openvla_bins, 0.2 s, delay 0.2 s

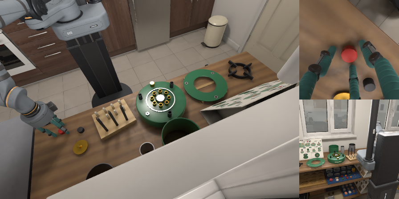R -460 160 758, 9 57 82, -21 -79 58, 58. Base. Camera 687, -9 -57 -82

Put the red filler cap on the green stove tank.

128 128 128 128 128 128 61 128 128 128
